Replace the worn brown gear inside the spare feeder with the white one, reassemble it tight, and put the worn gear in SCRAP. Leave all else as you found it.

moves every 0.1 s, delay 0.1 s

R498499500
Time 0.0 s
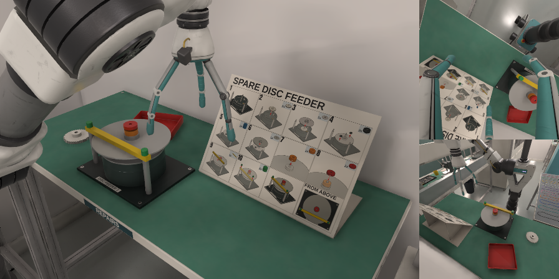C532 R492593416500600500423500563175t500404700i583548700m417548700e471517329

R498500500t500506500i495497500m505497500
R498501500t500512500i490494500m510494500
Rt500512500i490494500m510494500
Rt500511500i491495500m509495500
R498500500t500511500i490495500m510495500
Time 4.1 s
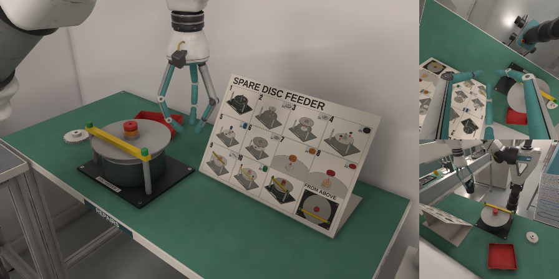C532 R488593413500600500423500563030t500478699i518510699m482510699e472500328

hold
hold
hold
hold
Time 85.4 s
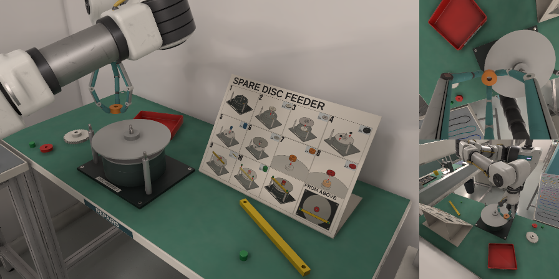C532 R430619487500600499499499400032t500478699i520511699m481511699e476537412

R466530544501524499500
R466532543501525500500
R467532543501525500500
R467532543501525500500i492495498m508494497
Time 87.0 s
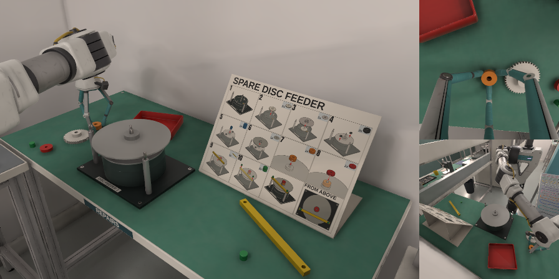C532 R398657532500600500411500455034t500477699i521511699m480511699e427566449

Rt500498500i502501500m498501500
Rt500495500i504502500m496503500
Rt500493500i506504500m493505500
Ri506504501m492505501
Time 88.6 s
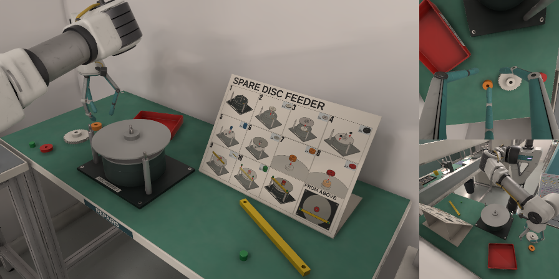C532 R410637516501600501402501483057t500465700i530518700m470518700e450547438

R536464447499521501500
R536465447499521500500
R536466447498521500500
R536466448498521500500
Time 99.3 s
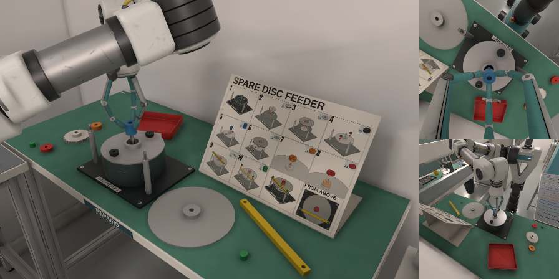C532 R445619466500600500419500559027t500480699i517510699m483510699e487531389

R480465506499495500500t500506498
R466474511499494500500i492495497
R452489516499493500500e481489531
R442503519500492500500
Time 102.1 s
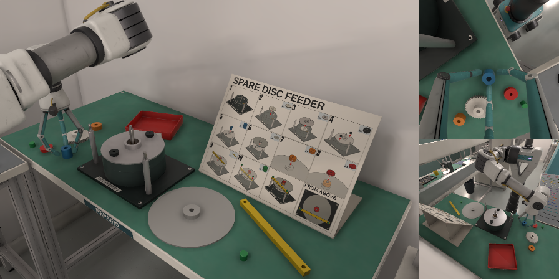C532 R387653486500600499402500520042t500472699i524514699m476514699e454549436

R501475499t500502501i498499501m502499501
R506460495501503500500t500504501i497498501m503498501e510474488
R513449490500505500500i497498500m503498500
R522443484500507500500t500505499i493496498m507496498
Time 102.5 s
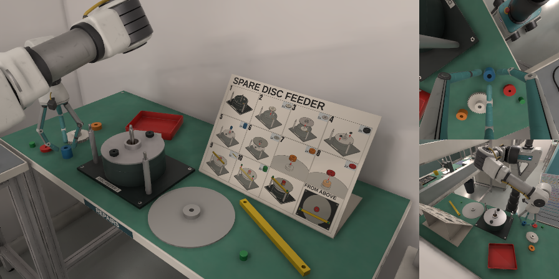C532 R388647485500600500402500521040t500474700i523513700m477513700e455545434

R528443479500508500500t500501500i499500500m501500500
R532445477500508500500
R534450476499508500500
R538462473499508500500
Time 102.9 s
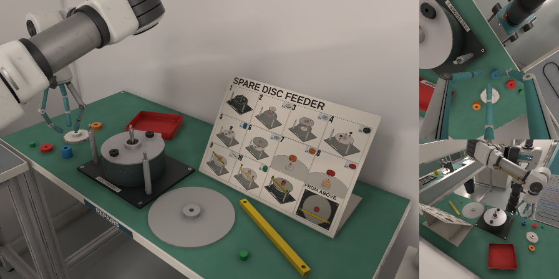C532 R397628479500600501404500529034t500476700i520512699m480512699e463533424

R543476470499508500500m499500500
R549489465499508500500
R554497462499508500500
R555503461499508499500
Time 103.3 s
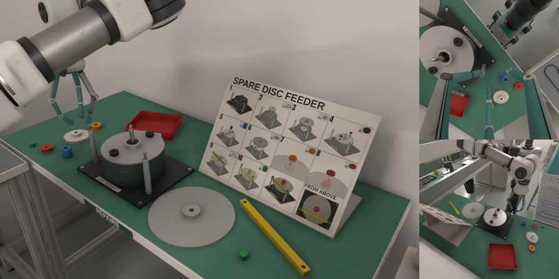C532 R409619471500600500407500537036t500476700i521512700m479512700e475528409

R553508463499508499500e532506444
R544516469500508499500
R533524476499508499500
R519531485499506500500
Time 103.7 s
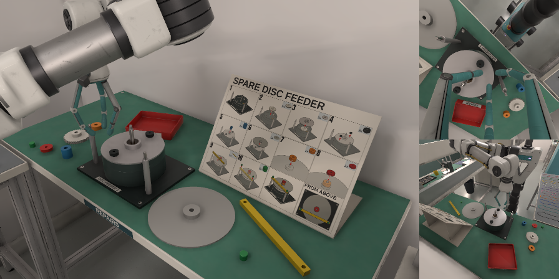C532 R429621457500600500411500546036t500476700i521512700m479512700e486529391

R509534493
R502529497
R499522499500501499500t500504500i497498500m503498500
R498513500t500506500i495497500m505497500
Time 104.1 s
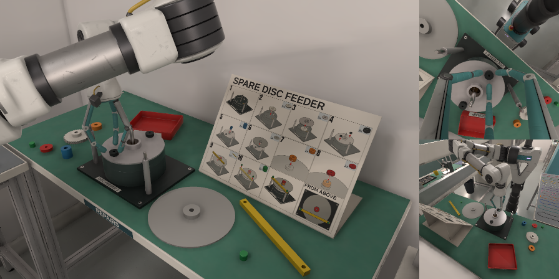C532 R435632453499600499414500551036t500476700i521512700m479512700e489535387

R498507500t500506500
Rt500505500i495497500m505497500
Rt500503499i497498499m503498499
Rt500507497i492495497m509495497
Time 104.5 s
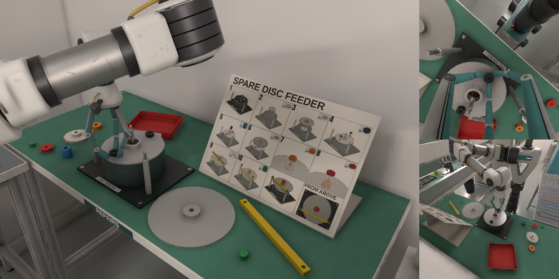C532 R435635453500600500414500552024t500482700i516509700m484509700e489537388

Rt500513495i486492494m515491494
Rt500515495i482490493m518489493
Ri483490493
R498499500500485500500t500521492i474485488m526485488
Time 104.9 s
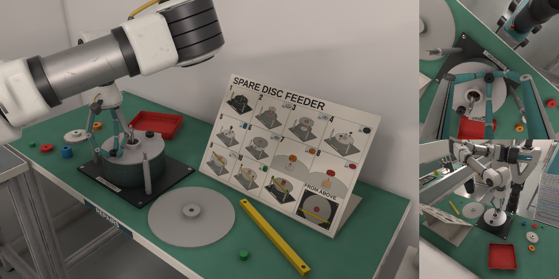C532 R435635453500600500414500552020t500484699i514508699m486508699e489537388

R498499500500463500500t500523491i472484487m528485487e503503496
R498499500500443500500i472483486
R498499500500433500500i474481487m530487487
R498499500500429500500m531488487
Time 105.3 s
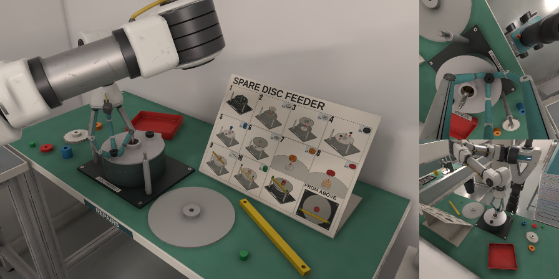C532 R435635453500600500401500511018t500485698i512509698m485506699e489537388

R498499500500428500500i474480487e503508497
R498499500500427500500
R498499499500427500500
R498499499500427500500
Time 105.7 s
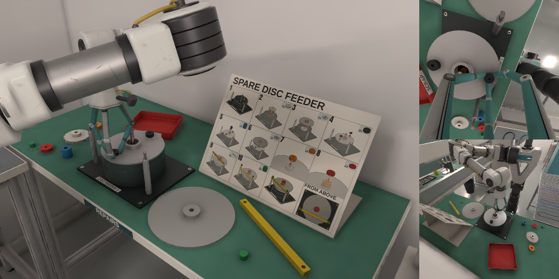C532 R435635453500600500425500434018t500485698i513508699m486507699e490540388

R499499499500427500500e502506497
R499499499500427500500
R499499499500428500500
R499499500500428500500
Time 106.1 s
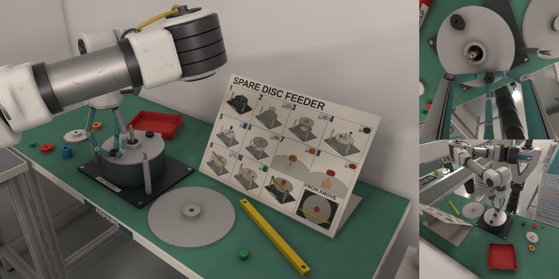C532 R435635453500600500499500400018t500485698i514508699m486507699e491542387

R499499500501427500500e503506495
R499499500501427500500
R499499500501427500500t500522492i472481486m530488487
R499499500500427500500
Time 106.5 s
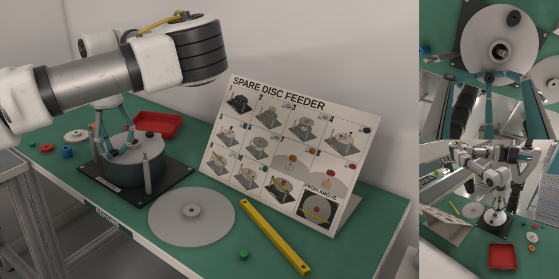C532 R435635453500600500573500432018t500485698i514508699m486507699e491544387

R499499500500427500500e502506497
R499499500500428500500
R499499500500428500500
R499499500500428500500e501504498
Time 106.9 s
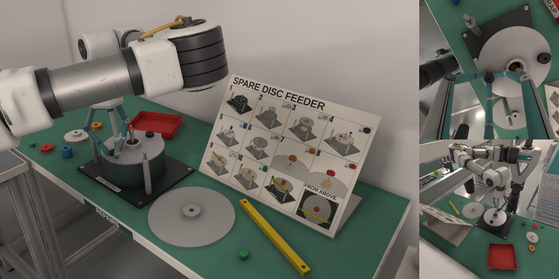C532 R435635453500600500600500509018t500485698i514508699m486508699e492546387

R499499500500427500500
R499499500500427500500
R498499500500427500500
R498499500500427500500e502504497
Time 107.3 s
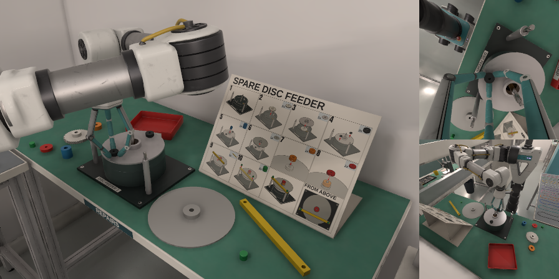C532 R435635453500600500560500580018t500485698i514508699m487508699e492548387

R498499500500427500500t500520493i474482487m529488487
R498499500500435500500t500510497i487491495m514494495
R498499500500446500500t500499500i500500501m500500501
R498499500500463500500i501500500m499500500
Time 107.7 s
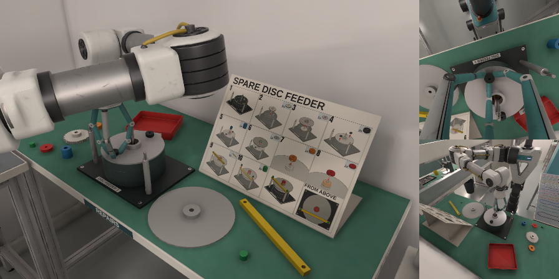C532 R435635453500600500485500599019t500484698i514508699m486508699e492549386

Rt500499500i501500500m499501500
Rt500499499i502500499m500501499
Rt500497500i503501500m499502500
R498499500500499500500t500494501i505502500m496504500
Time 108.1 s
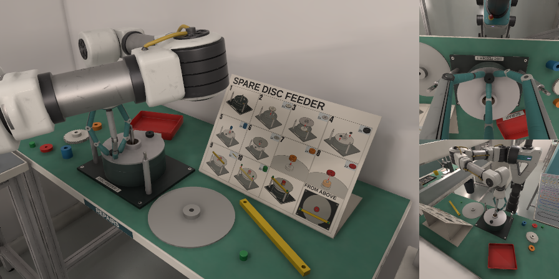C532 R435635453500600500462500592024t500482698i516509699m483509699e492550386

Rt500495501
Ri503502500
R499499500500505499500t500501500i499500500m500499500
R500499501500526499500t500505499i492496498m507496498e501495498
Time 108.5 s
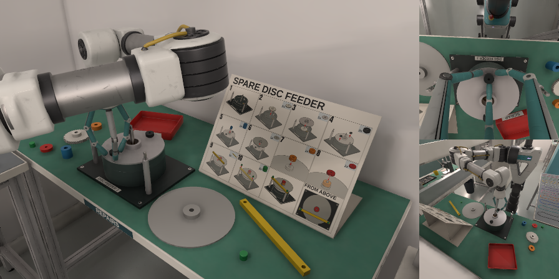C532 R435635453500600500461500592034t500477699i521512699m481512699e492550387

R499499500500548500500t500511497i486492496m513492496
R499499500500564500500t500514496i482489494m517490494
R498499499500570500500t500496502i505503502m494503502e501498497
R498499500500572500500t500494502i506505502m492503502
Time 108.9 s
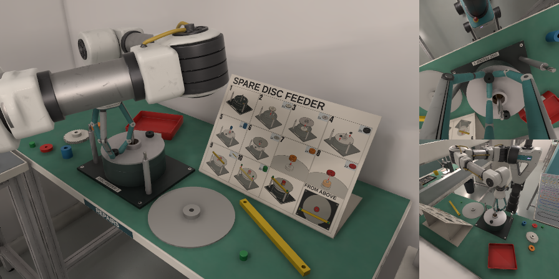C532 R435635453500600500513500599020t500483698i515507698m487509698e492549387

R498499500500572500500t500493502i507505502m491503502e500496498
R499499500500572500500t500497501i503502501m497501501
R499499500500572500500t500501500e501495496
R499499500500573500500m502499500
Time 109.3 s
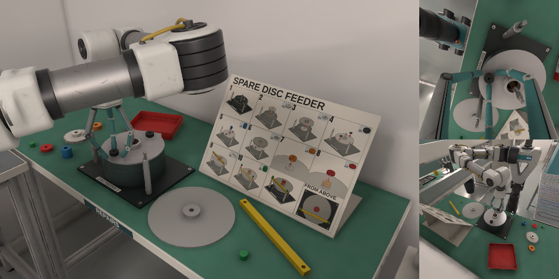C532 R435635453500600500576500566036t500476700i521512700m479512700e492548387

R498499500500573500500i499501500
R498499500500573500500i499501500e500495498
R498499499500572500500
R499499499500573500500
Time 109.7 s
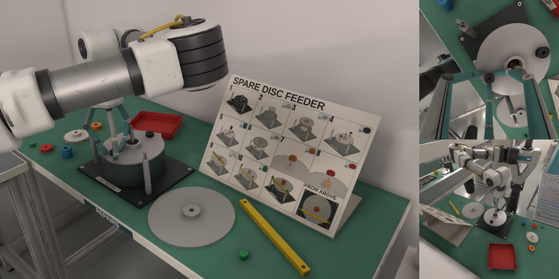C532 R435635453500600500597500477032t500478700i519511700m480511700e491546387

R499500500500573500500i500500499e500496498
R499500500500573500500i500499500
R499499500500572500500
R498499500500572500500e499495499
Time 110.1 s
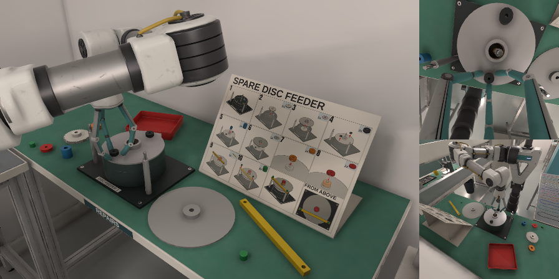C532 R435635453500600500557500418032t500478700i519511699m481511700e491544387

R499499500500573500500
R498499500500573499500i500501500
R498499500500573500500e498493500
R498499499500572500500
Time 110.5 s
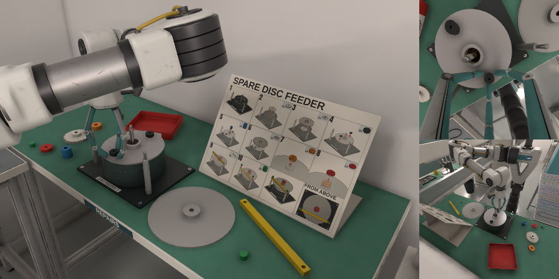C532 R435635453500600500467500406032t500478700i519511700m481511700e491543387

R499499500500572500500
R499499500499573500500e499493499
R499499500499573500500
R499499500500573500500
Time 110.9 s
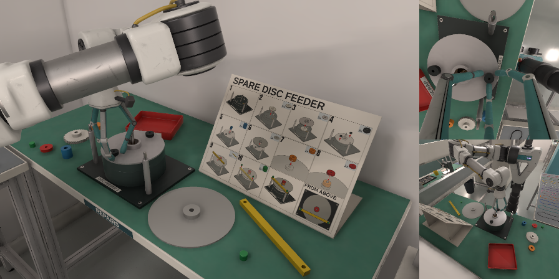C532 R435635453500600500408500461032t500478700i519511700m481511700e490540387

R498499500500570500500t500504500i497498500m503498500
R498499500500560500500t500505500i496497500m505497500e498492499
R498499500500546500500t500505500i496497500
R499499500500528500500t500501500i499500500m501500500
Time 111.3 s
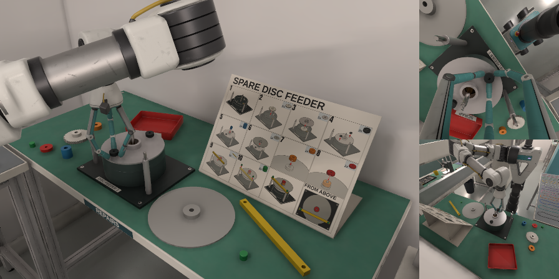C532 R435635453500600500407500536024t500481700i516509700m484509700e489538388

Rt500505498i494497498m506497498
Rt500511496i486494495m512492495
Rt500515494i480490492m518488492
Rt500513495
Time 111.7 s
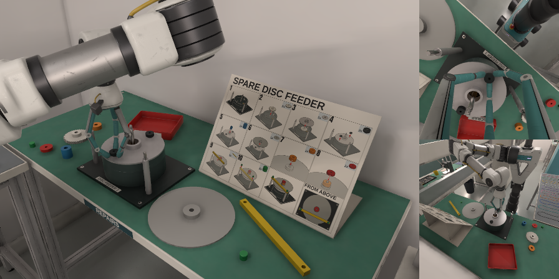C532 R435635453500600500414500551020t500484699i515508699m486509699e489536388

hold
R498498500500486499500t500512496i481492493m517488493
R498498500500463499500
R498498500500443500500
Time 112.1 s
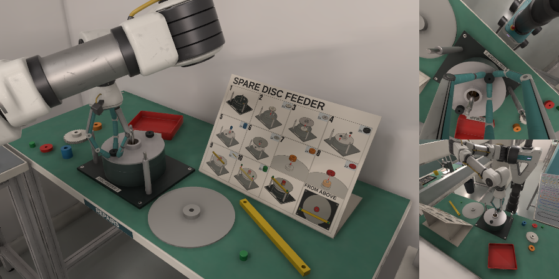C532 R435635453500600500410500544019t500485698i514508699m486508699e489536388

R498498501500433500500
R499498501500429500500t500511497i485492494m517491493e503508497
R498498500500428500500t500513496i483491493m519490492
R498498500500427500500
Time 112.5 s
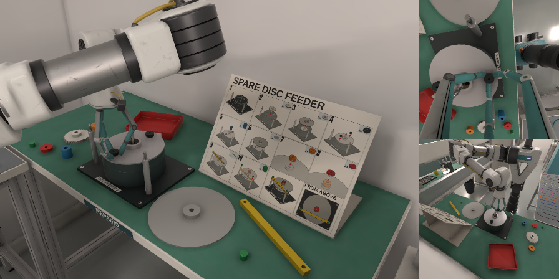C532 R435635453500600500404500471020t500484698i514509699m485508699e490539388

R498498500500428500500e503508497
R498499500500428500500
R498498500501428500500
R498498500501427500500e503506495
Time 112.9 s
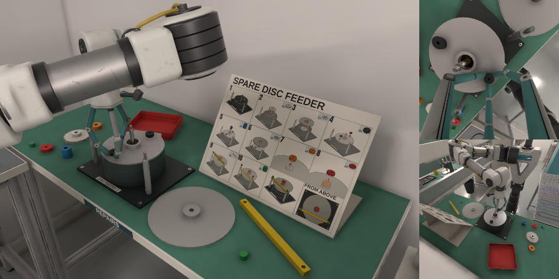C532 R435635453500600500457500410019t500484698i514508699m486508699e490542387

R498498499500427500500
R498498500500427499500
R498498500500427500500e502505497
R498498499500427500500
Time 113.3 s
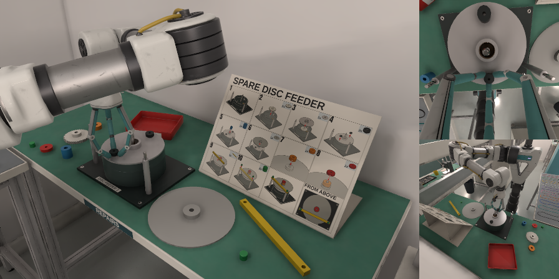C532 R435635453500600500539500408019t500484698i514508699m485508699e491544387

R498498499500428500500
R498499499500428500500
R498498499500428500500e503505495
R499498499500427500500t500512496i483490493m520491492
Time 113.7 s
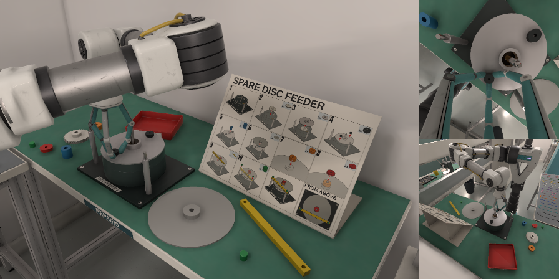C532 R435635453500600500594500467019t500484698i514508699m485508699e491546387

R499498499500427500500
R499498499500427500500e502506497
R499498499500428500500
R499498500500428500500
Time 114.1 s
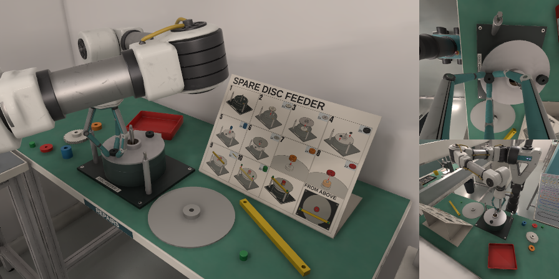C532 R435635453500600500588500548019t500484698i514508699m486508699e492547387

R499499500500428500500e502505497
R499499500500427500500
R499498500500427500500i483492494m518490493
R499498500500434500500t500506498i492496497m509495497e502502498
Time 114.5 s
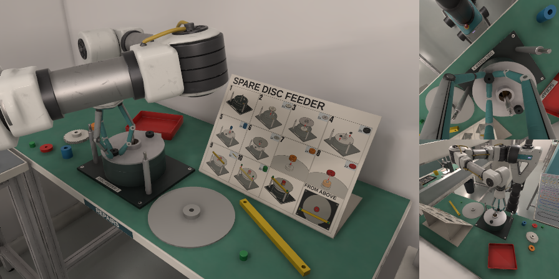C532 R435635453500600500534500594019t500484698i514508699m486508699e492549387

R499498500500446500500t500499500i501500500m500501500
R499498500500463500500i501500500m499501500
Rt500499500i501500500m499501500
Rt500498500i501501500m499501500
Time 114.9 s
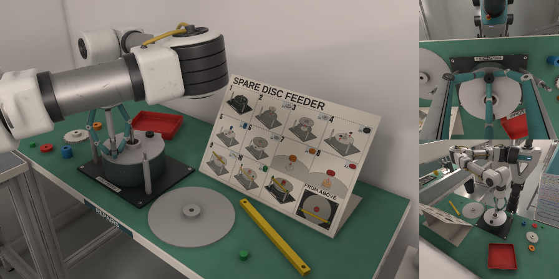C532 R435635453500600500466500594023t500482699i516509699m484509699e492550386

Rt500497500i503501500m498502500
Rt500496500i503502500m497502500
Ri503502500m497502500
R498500500500505500500t500500501i500501500m499500500
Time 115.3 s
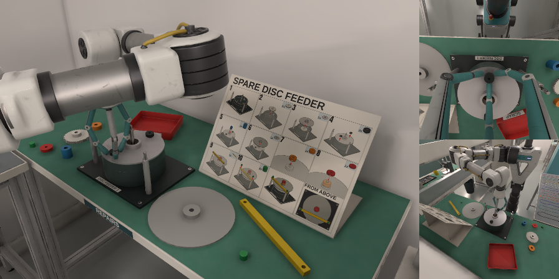C532 R435635453500600500462500593030t500478699i519510699m482511699e492550386

R499500500500525500500t500501500m499500500
R499499500500547500500
R499499500500563500500e501497497
R498499500500570500500t500499500i501500500
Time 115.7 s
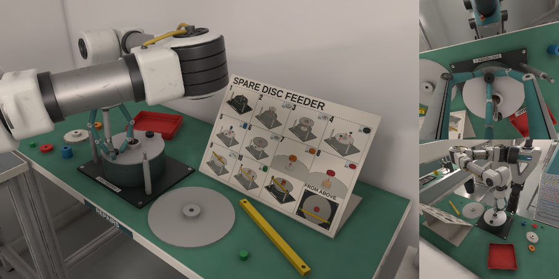C532 R435635453500600500494500600030t500479699i518511699m481511699e492550386

R498499500500572500500
R498499500500573500500
R499499500500573500500m499500500e500494497
R499499499500572500500t500499501
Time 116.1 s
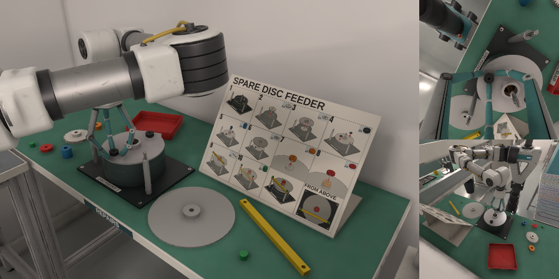C532 R435635453500600500569500572031t500478699i519511699m481511699e492549387

R498499499500572500500
R498498500500572500500
R498498500500573500500e500495498
R499499500500573500500
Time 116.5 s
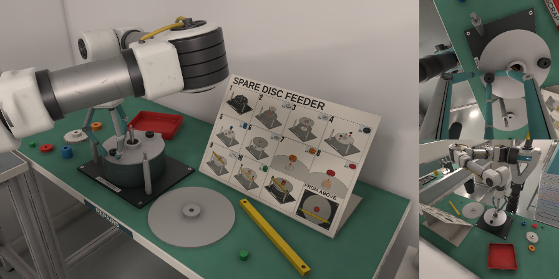C532 R435635453500600500600500508032t500477700i519511699m481511699e492547386

R499499500500573500500
R499500500500573500500e499494499
R499499500500573500500
R498498500500572500500
